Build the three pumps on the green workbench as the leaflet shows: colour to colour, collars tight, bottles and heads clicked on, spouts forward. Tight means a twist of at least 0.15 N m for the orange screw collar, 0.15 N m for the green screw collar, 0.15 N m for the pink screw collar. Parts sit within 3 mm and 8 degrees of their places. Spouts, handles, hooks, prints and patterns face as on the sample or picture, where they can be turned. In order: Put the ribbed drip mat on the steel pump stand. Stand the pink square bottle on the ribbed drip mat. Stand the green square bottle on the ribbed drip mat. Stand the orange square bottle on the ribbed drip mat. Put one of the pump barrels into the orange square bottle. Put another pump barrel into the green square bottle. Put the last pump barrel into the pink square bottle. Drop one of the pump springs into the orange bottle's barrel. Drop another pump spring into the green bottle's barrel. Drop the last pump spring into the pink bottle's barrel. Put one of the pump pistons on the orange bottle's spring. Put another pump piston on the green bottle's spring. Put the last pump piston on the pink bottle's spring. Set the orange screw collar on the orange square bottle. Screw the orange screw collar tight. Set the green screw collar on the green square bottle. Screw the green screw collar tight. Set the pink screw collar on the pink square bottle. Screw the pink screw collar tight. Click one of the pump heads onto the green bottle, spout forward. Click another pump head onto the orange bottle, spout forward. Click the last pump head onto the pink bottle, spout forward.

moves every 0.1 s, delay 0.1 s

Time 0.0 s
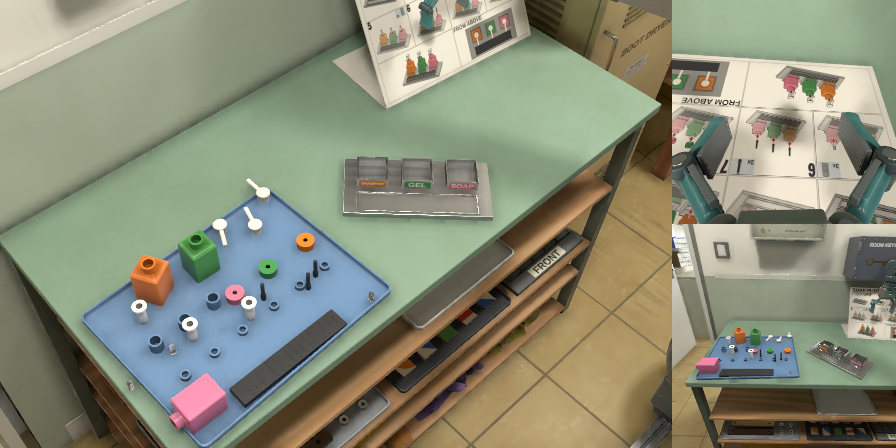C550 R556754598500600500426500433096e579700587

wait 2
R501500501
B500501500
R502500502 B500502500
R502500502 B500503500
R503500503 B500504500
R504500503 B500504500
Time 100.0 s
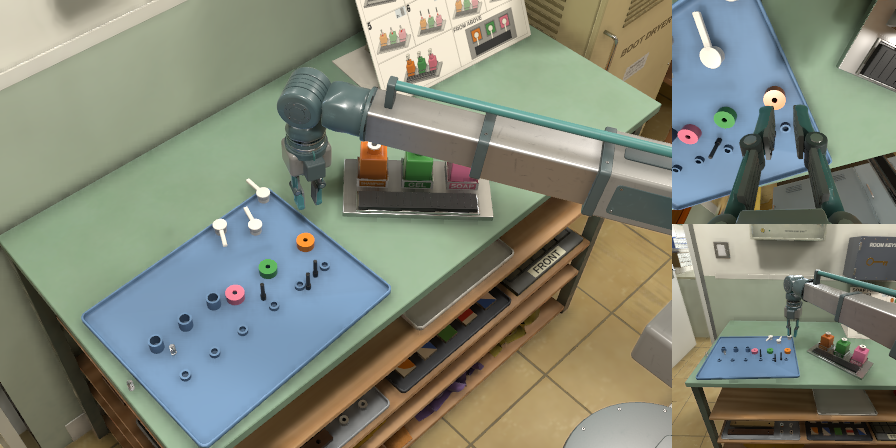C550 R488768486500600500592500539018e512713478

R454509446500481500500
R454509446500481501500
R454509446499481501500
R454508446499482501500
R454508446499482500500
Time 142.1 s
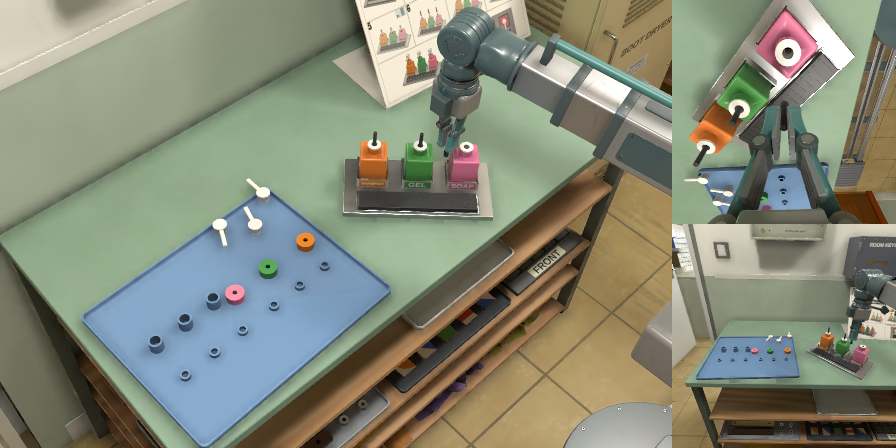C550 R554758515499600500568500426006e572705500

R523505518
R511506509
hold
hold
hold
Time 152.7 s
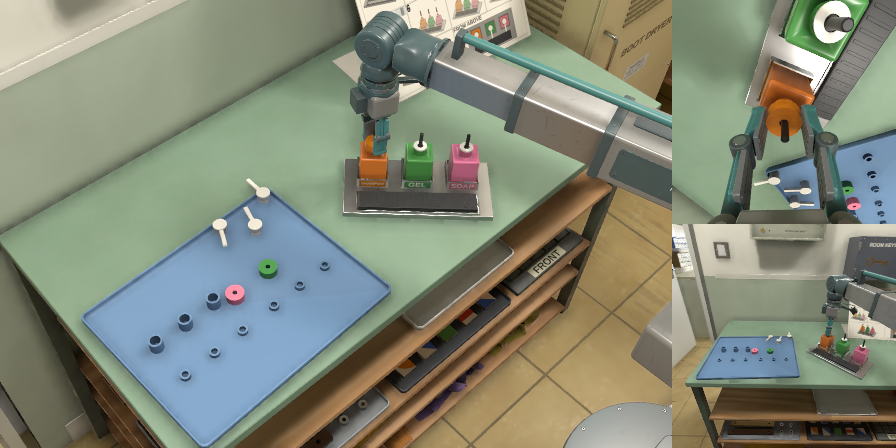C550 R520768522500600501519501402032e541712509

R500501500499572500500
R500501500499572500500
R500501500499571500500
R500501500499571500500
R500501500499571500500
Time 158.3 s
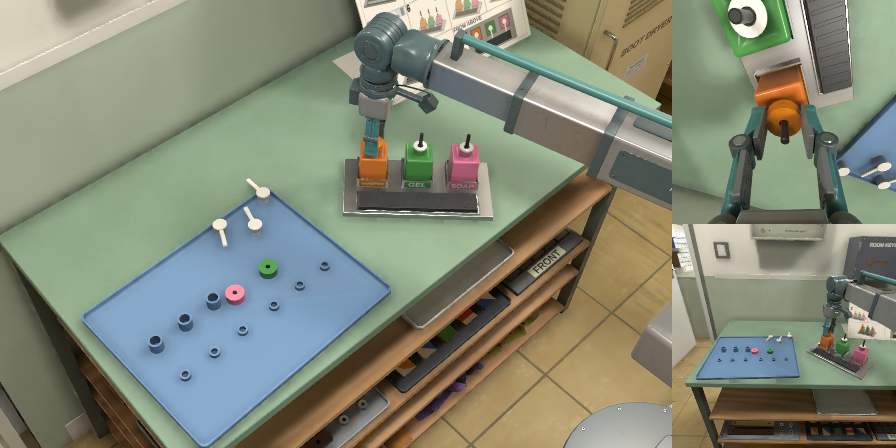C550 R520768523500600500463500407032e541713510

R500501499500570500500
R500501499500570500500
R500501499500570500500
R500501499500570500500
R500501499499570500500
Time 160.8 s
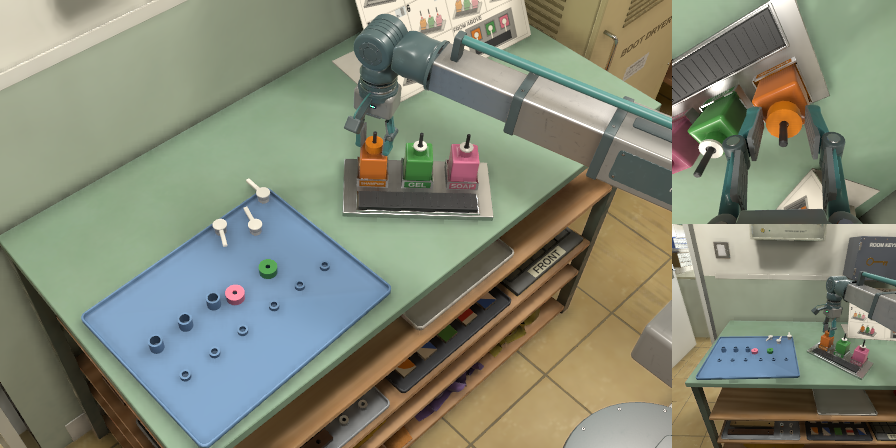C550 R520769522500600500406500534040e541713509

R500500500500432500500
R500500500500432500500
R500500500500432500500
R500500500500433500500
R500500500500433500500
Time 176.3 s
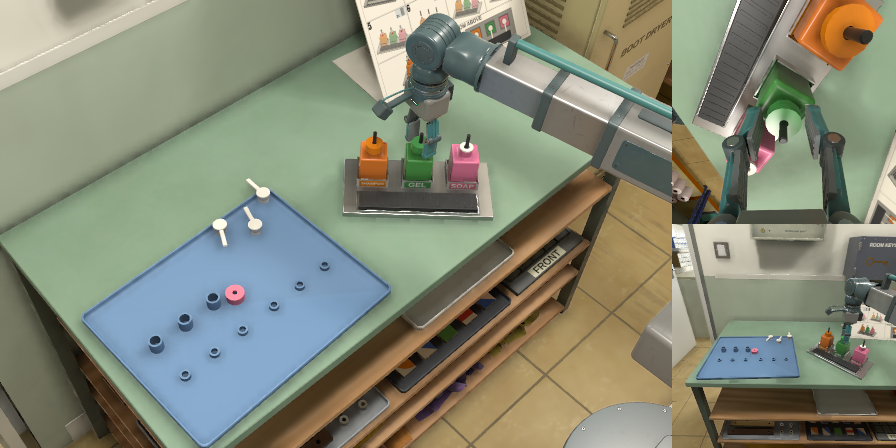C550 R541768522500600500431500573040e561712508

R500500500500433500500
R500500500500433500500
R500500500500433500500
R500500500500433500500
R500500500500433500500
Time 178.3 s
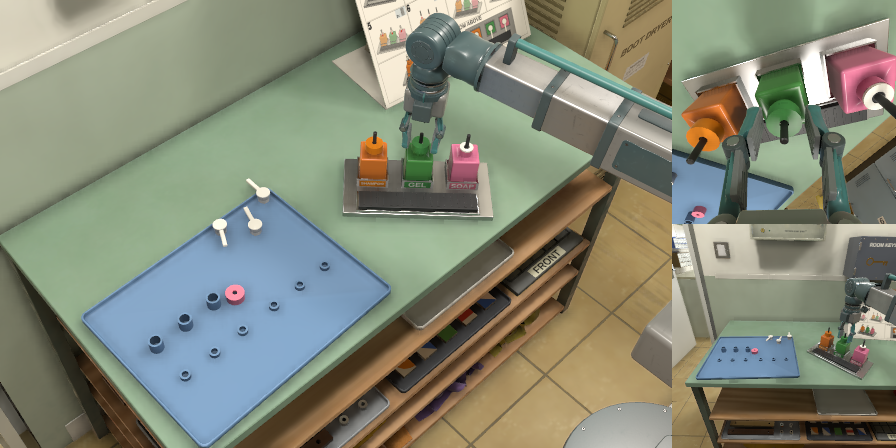C550 R541768522500600500599500483040e561712508

R500500500500452500500
R500500500500470500500
R500500500500486500500
hold
hold
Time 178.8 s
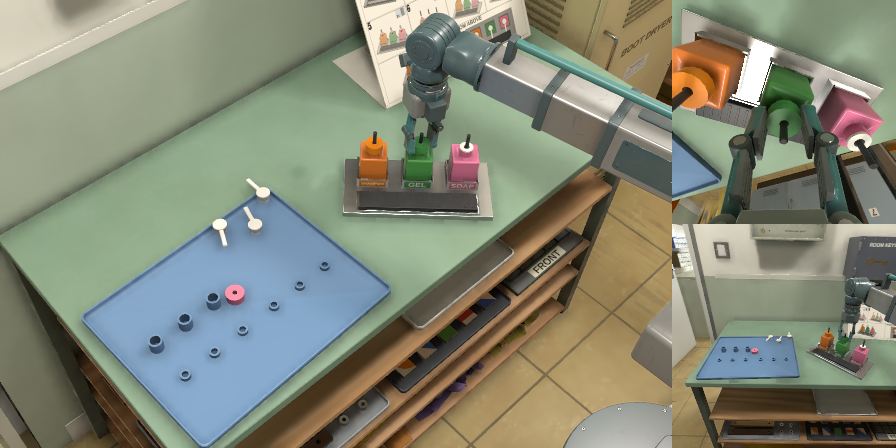C550 R541768522500600500593500537032e561712508

hold
R500500500500500500490
hold
hold
hold
hold
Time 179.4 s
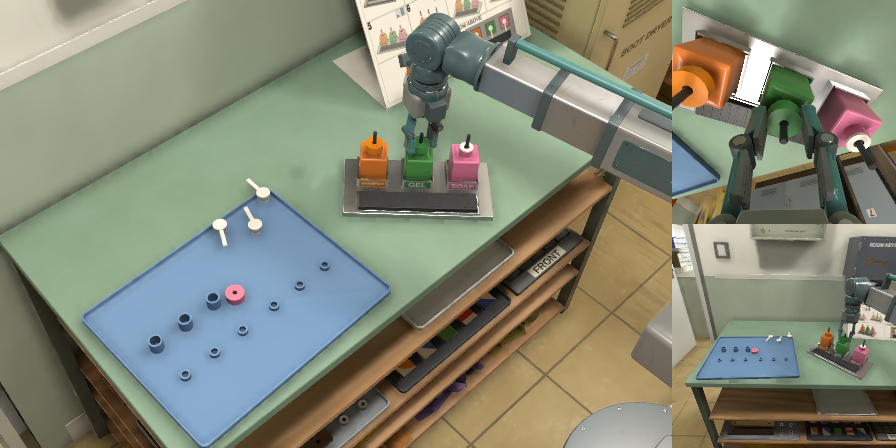C550 R541768522500600500593500537032e561712508

R500501500500521500500
R500501500500543500500
R500501500500560500500
R500501500500565500500
R500501500500567500500
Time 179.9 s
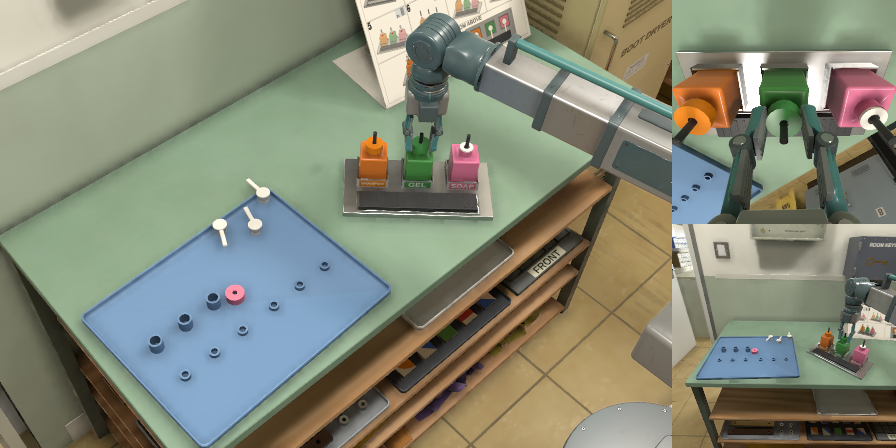C550 R541768522500600500600500491032e561712508

R500501500500567500500
R500501500500567500500
R500501500500567500500
R500501500500567500500
R500501500500568500500
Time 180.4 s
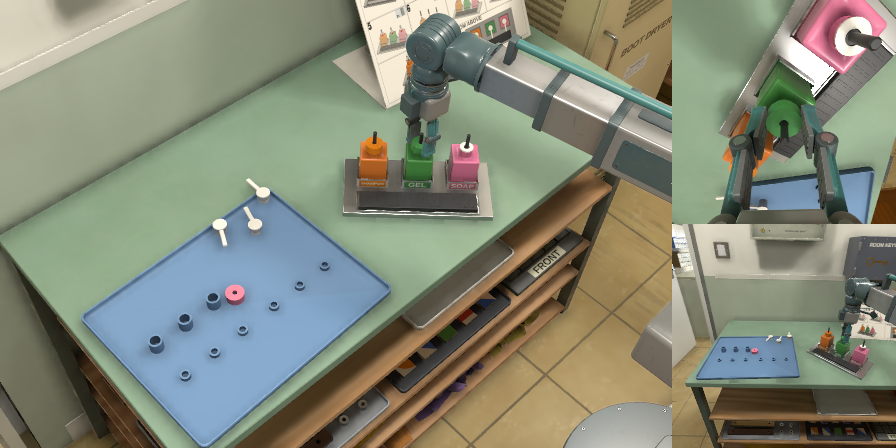C550 R541768522500600500549500413032e562713508

R500501500500568500500
R500501500500567500500
R500501500500567500500
R500501500500567500500
R500501500500567500500
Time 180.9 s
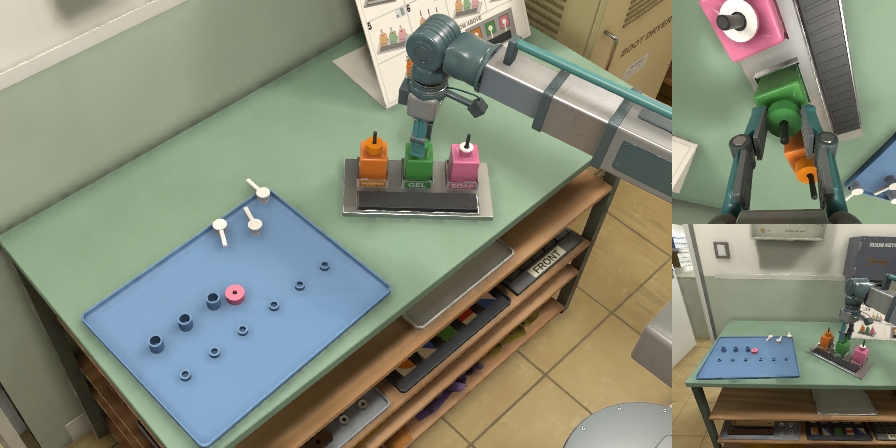C550 R541768522500600500447500415032e562713507

R500501500500567500500
R500501500500567500500
R500501500500568500500
R500501500500568500500
R500501500500568500500
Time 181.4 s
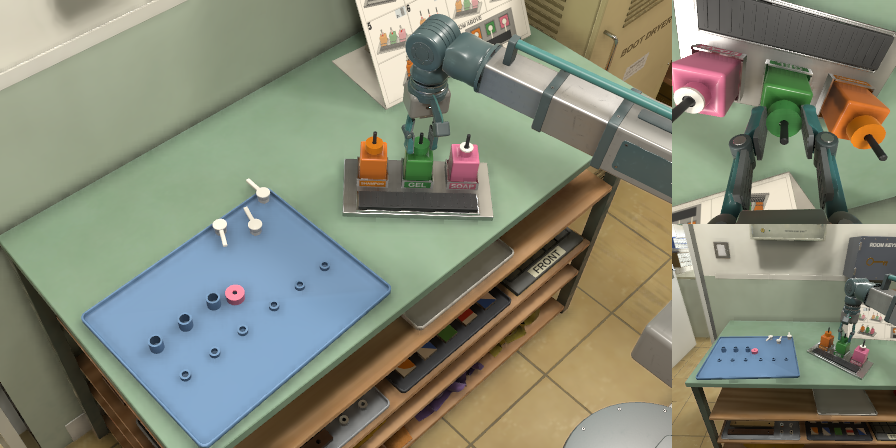C550 R541768522500600500401500487032e561713507

R500501500500567500500
R500501500500567500500
R500501500500567500500
R500501500500567500500
R500501500500567500500
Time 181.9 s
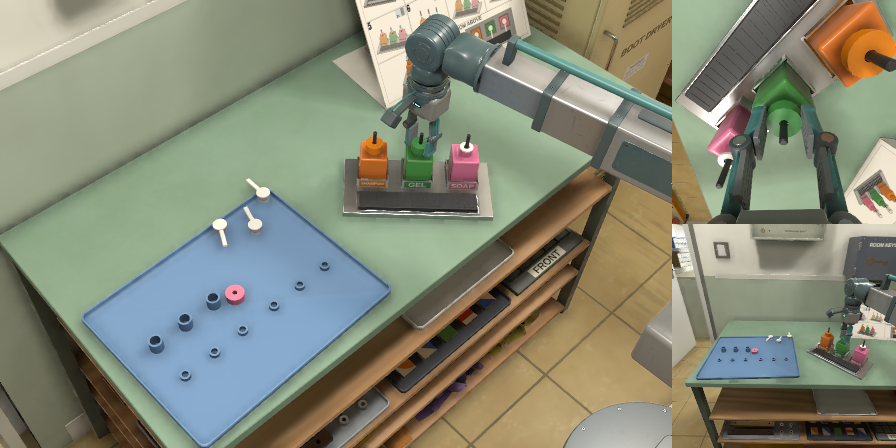C550 R541768522500600500433500574032e561713508

R500501500500567500500
R500501500500568500500
R500501500500564500510
R500501500500548500508
R500501500500525500500
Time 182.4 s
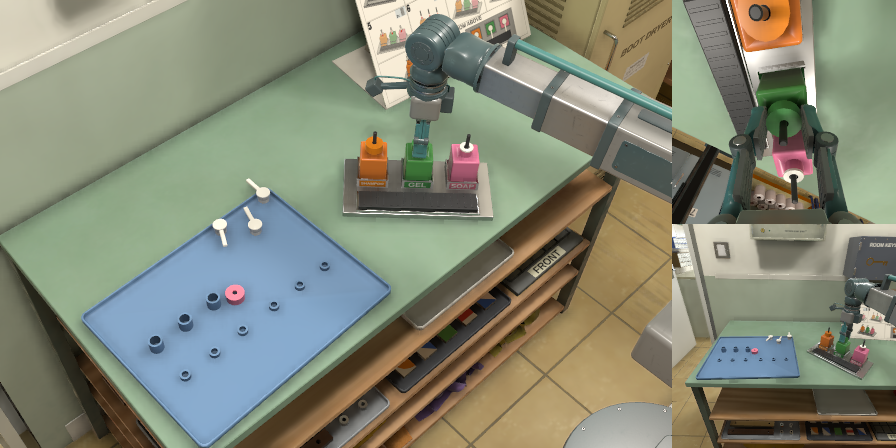C550 R541768522500600500522500598032e561713508

R500500500500490500500
R500499500500460500500
R500499500500440500500
R500500500500432500500
R500500500500430500500
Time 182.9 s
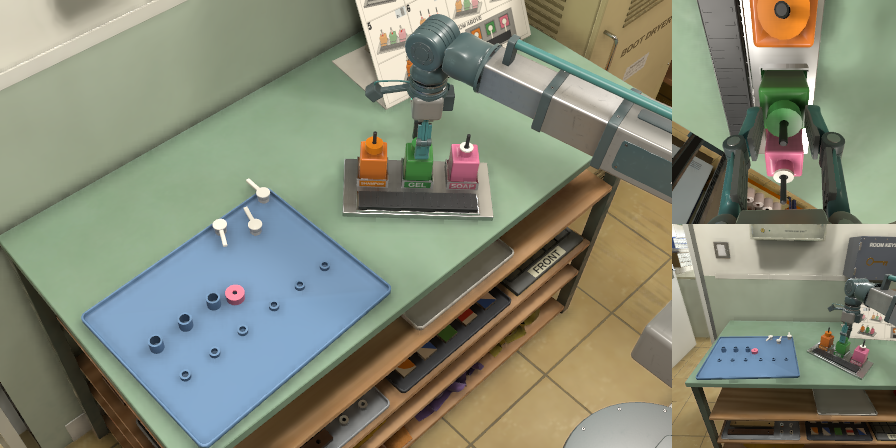C550 R541768522500600500489500599040e561713508

R500500500500430501500
R500500500500430501500
R500500500500430500500
R500500500500429500500
R500500500500429500500
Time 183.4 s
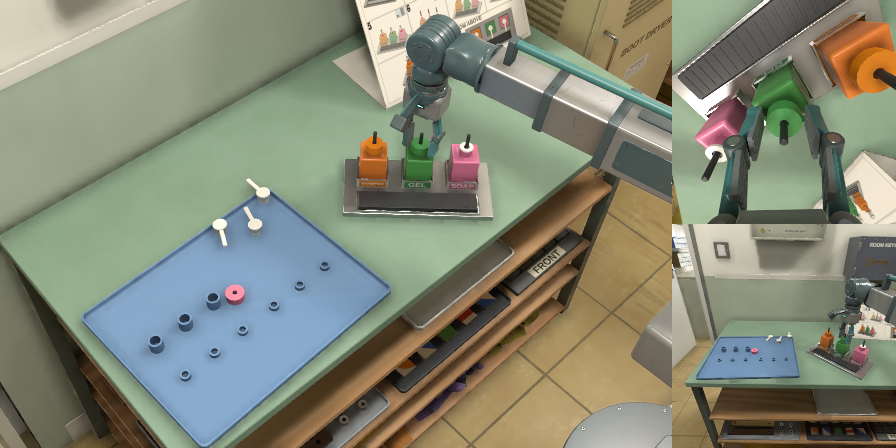C550 R541768522500600500410500544040e562713508

R500500500500429500500
R500500500500430500500
R500500500500430500500
R500500500500430500500
R500500500500429500500
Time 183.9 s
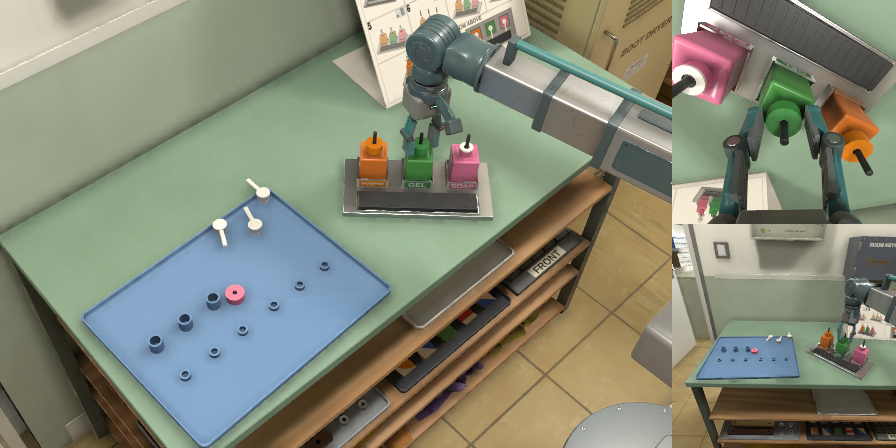C550 R541768522500600500422500438040e562713508

R500500500500429500500
R500500500500429500500
R500500500500430500500
R500500500500430500500
R500500500500430500500
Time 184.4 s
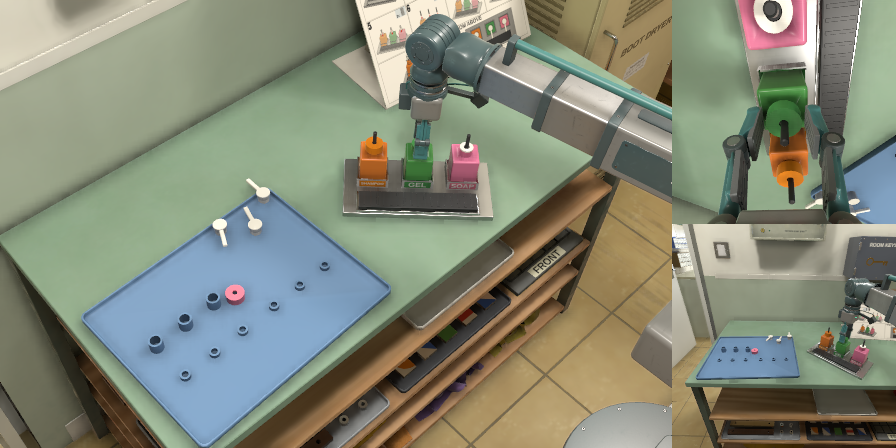C550 R541768522500600500512500401040e561713508

R500500500500430501500
R500500500500429501500
R500500500500429501500
R500500500501429500500
R500500500501430500500
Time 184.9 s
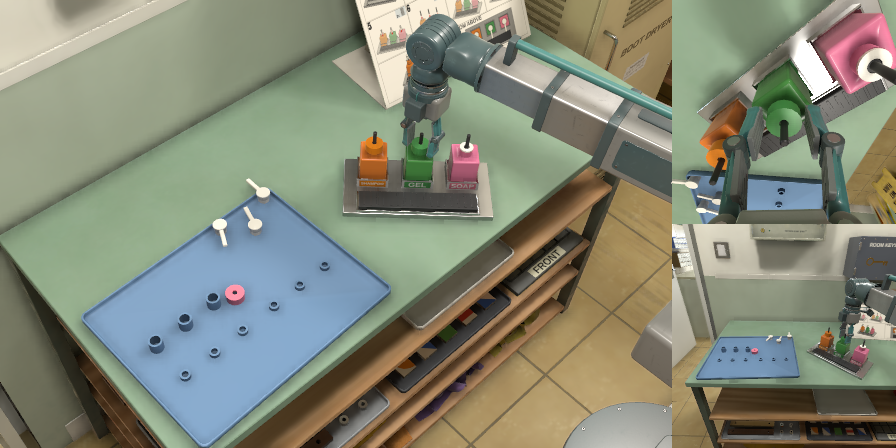C550 R541768522500600500586500450040e562713508

R500500500500430500500
R500500500500430500500
R500500500500433500485
R500500500500449500500
R500500500500468500500
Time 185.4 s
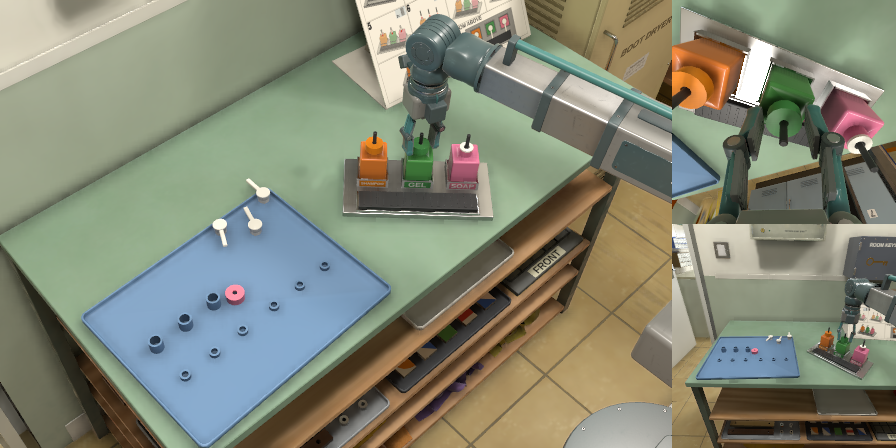C550 R541768522500600500589500545037e562713508

hold
hold
hold
R500500500500500500490
hold
hold
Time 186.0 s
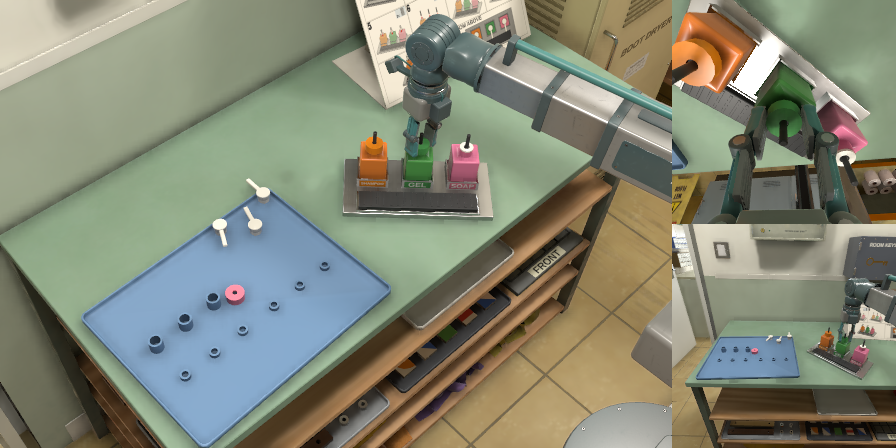C550 R541768522500600500579500561032e561713508

hold
hold
hold
R500501500500521500500
R500501500500543500500
R500501500500560500500
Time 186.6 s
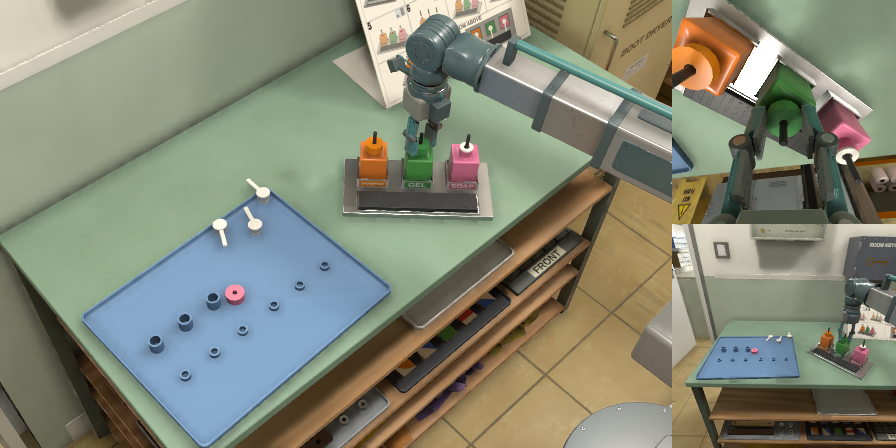C550 R541768522500600500586500552032e561713508

R500501500500566500500
R500501500500567500500
R500501500500567500500
R500501500500567500500
R500501500500568500500
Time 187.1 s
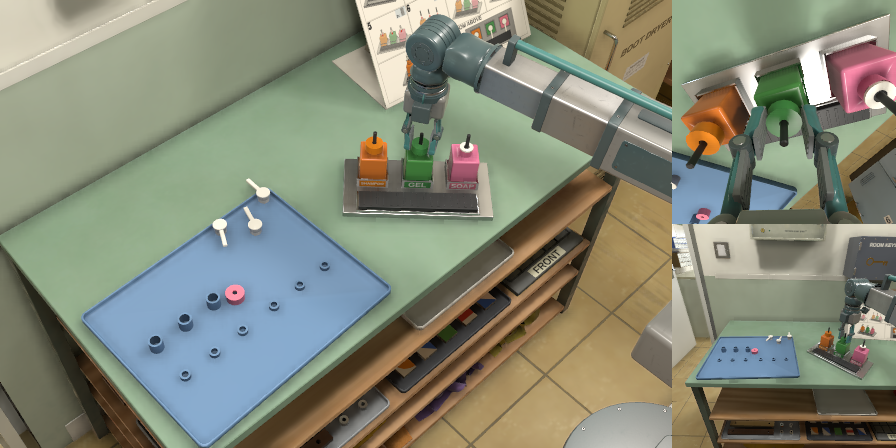C550 R541769522500600500588500453032e562713508

R500501500500568500500
R500501500500568500500
R500501500500567500500
R500501500500567500500
R500501500500568500500
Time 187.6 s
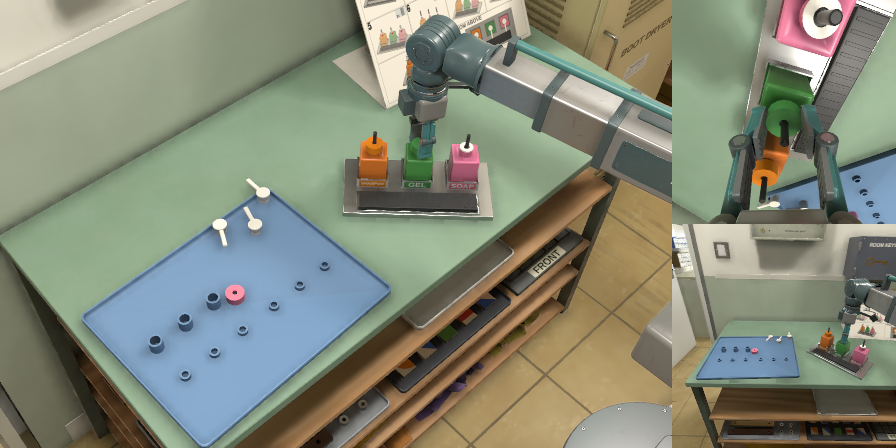C550 R541769522500600500520500402032e562713508

R500501500500568500500
R500501500500568500500
R500501500500567500500
R500501500500567500500
R500501500500568500500
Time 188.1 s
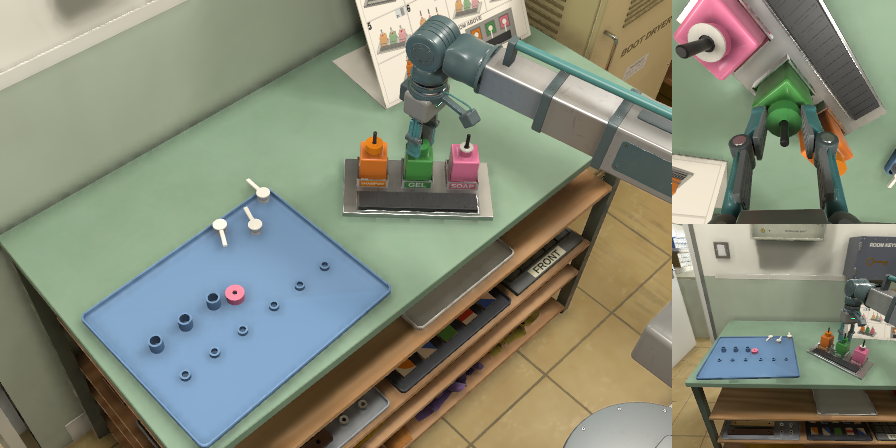C550 R541769522500600500423500436032e562713508

R500501500500568500500
R500501500500568500500
R500501500500567500500
R500501500500567500500
R500501500500568500500
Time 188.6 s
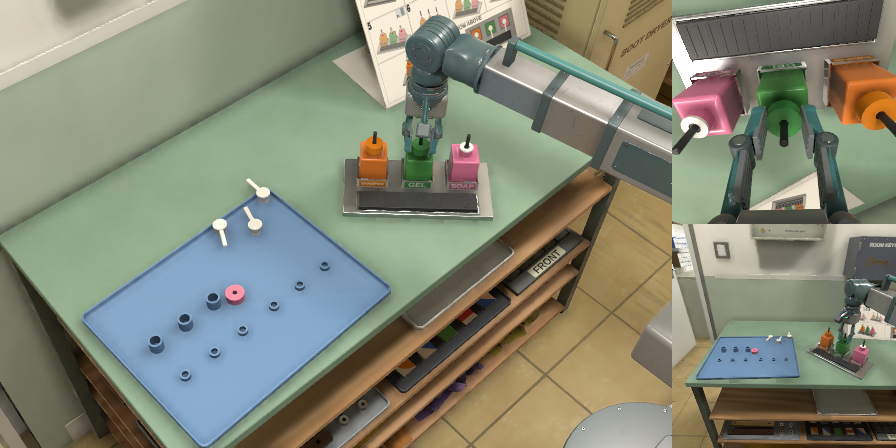C550 R541769522500600500402500519032e561713508

R500501500500568500500
R500501500500568500500
R500501500500566500500
R500500500500559500500
R500500500500550500500
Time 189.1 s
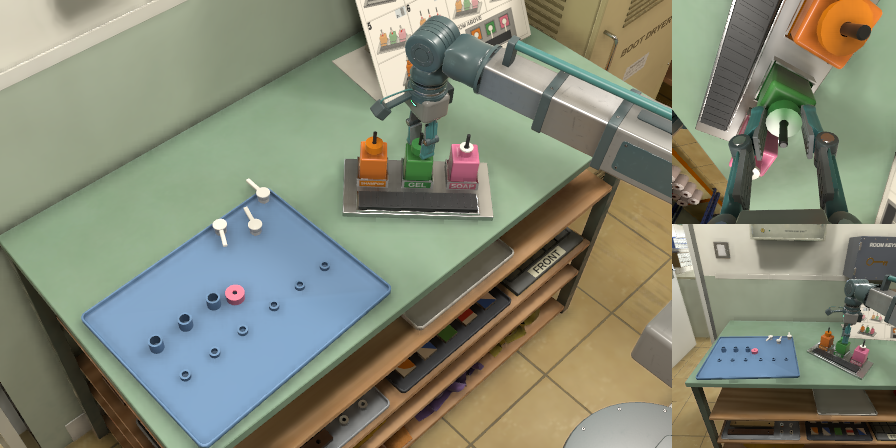C550 R541769522500600500460500592032e561713508

R500500500500539500500
R500500500500530500500
R500500500500519500500
hold
hold
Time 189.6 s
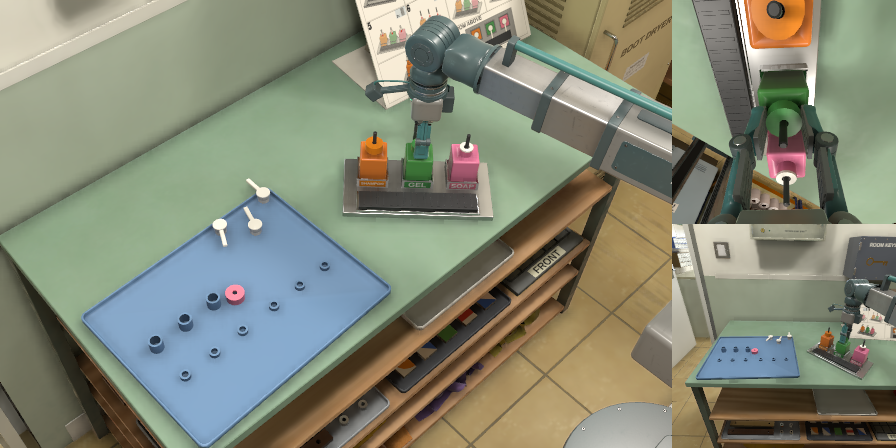C550 R541769522500600500505500600032e561713508

hold
hold
R500500500500502500510
hold
hold
hold
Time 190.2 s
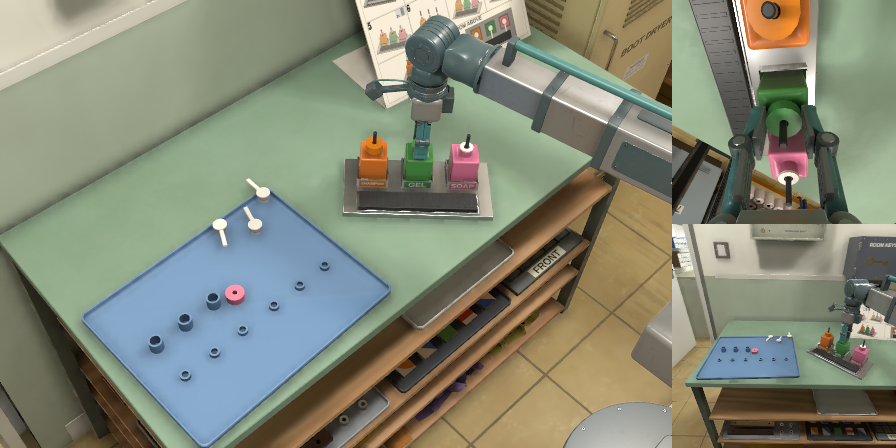C550 R541769522500600500507500600037e561713508

hold
hold
R500498500
R500489500
R499478499
R494467494500498500500
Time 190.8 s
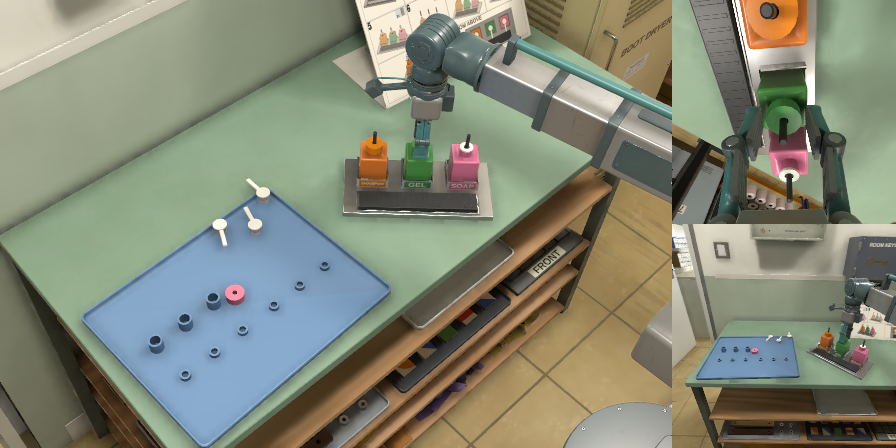C550 R541767522500600500508500600042e561713508

R486463488500495500500
R474474478500489500500
R463491469500484500500
R455506462500480500500
R451513459500479500500
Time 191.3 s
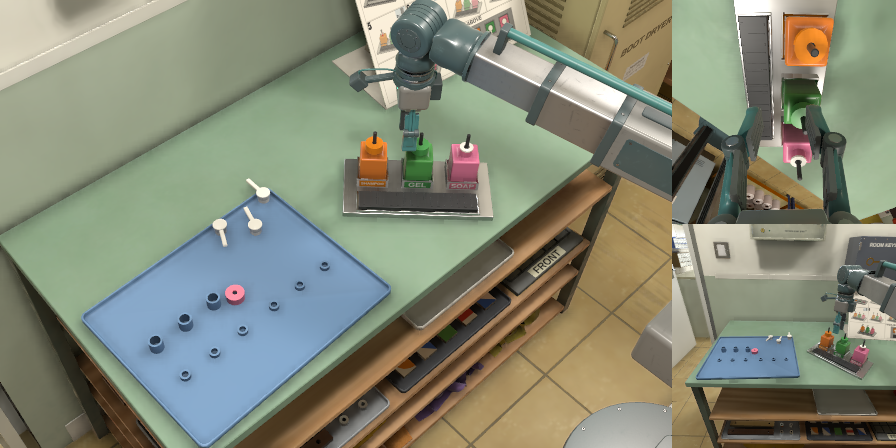C550 R530758512500600500491500600041e551704500

R450515458500478500500
R450516457500478500500
R449517457499478501500
R450517457499479501503
R450516458499479501500
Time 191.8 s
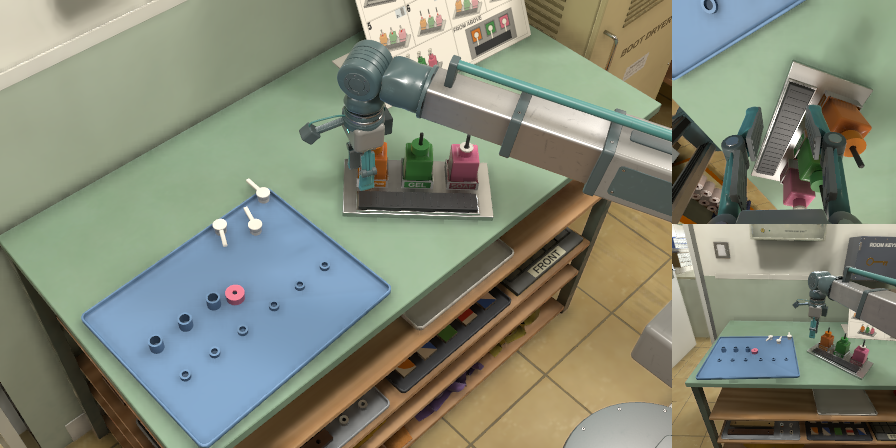C550 R511764496500600500463500593041e536708488

R450516457500479500500
R450516457500479500500
R450516457500479500500
R450515458500479500500
R450516458499478501500
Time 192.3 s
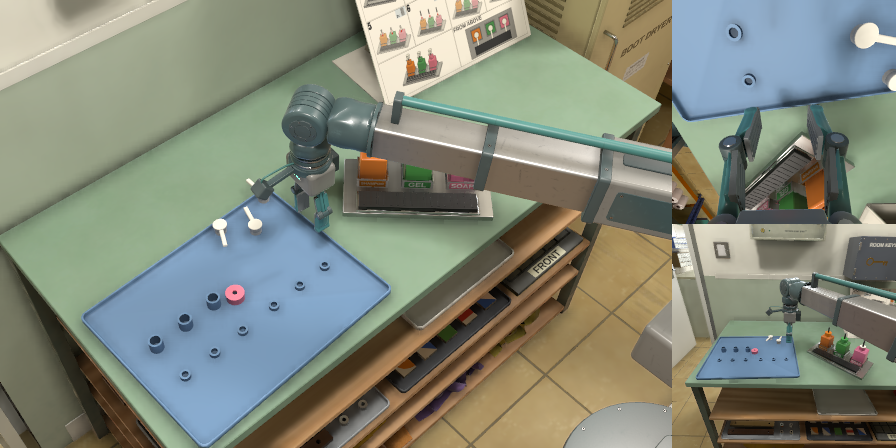C550 R490770478500600500437500577045e516714473

R449516458499478501500
R450516457499478500500
R450516457500479500500
R452517459500480500500
R461518467500484501500
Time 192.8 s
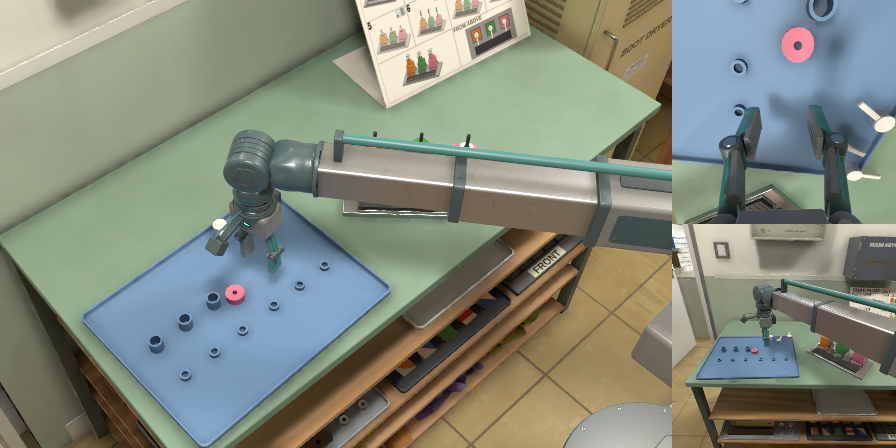C550 R466778459500600500414500551044e491721455

R473517477500488501500
R486512488
hold
hold
hold
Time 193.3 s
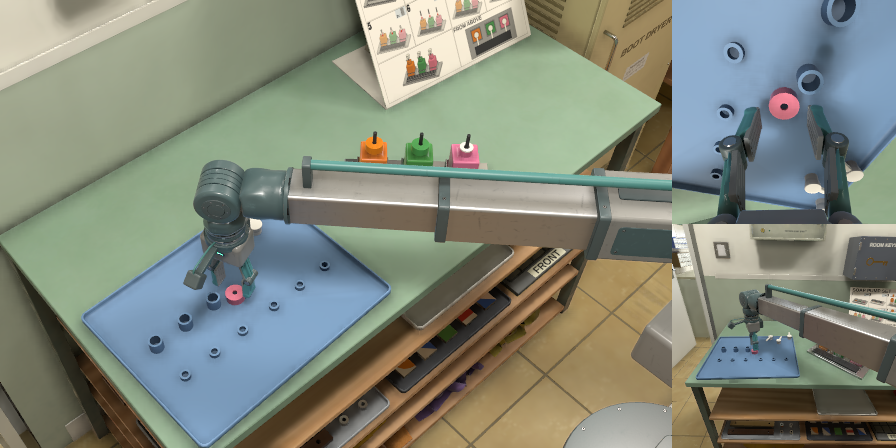C550 R459782453500600500409499542044e484725450

hold
R500507500
R500514500
R500518500
R500517500
R499512500
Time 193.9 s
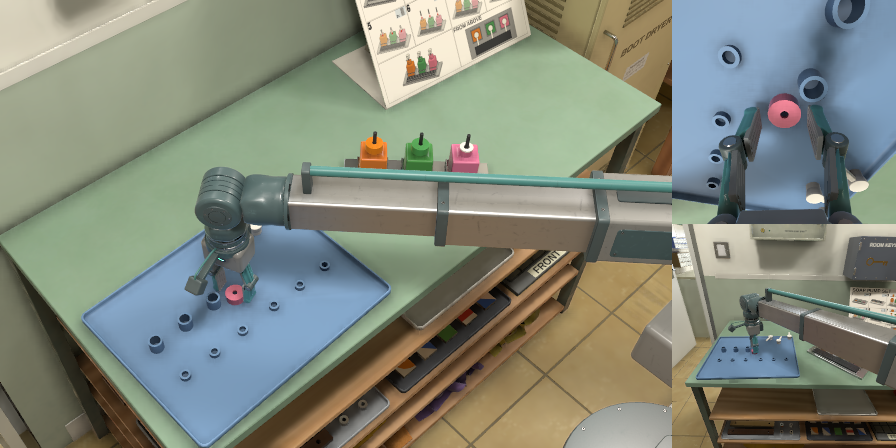C550 R459787453500600500409499542044e485729450

R499508500
hold
hold
hold
R500500500500500500481
hold
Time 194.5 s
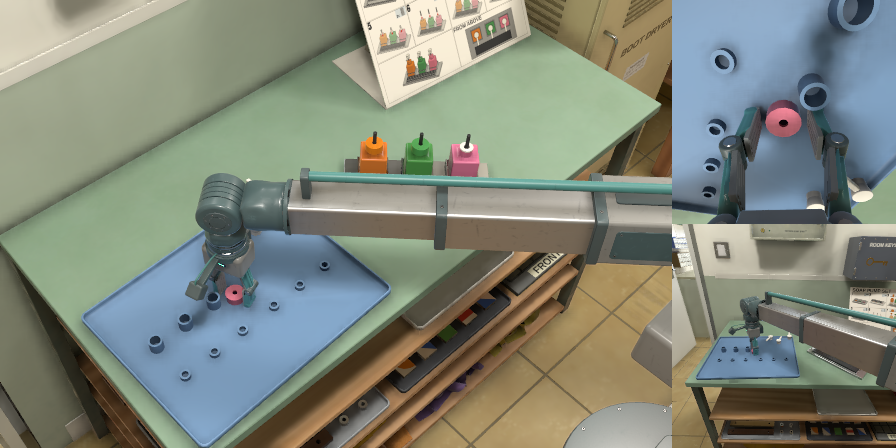C550 R459789453499600500409499542045e484731450

hold
hold
hold
hold
R503495502500499500500
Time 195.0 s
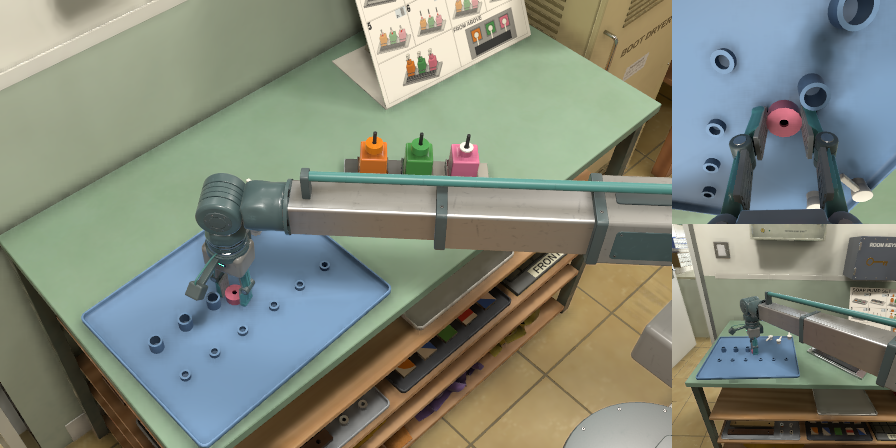C550 R459789453499600500409499542031e484731450

R507484504500498500490
R518477512500494500500
R534476522500488500500
R548479532500482499500
R556482537500480499500
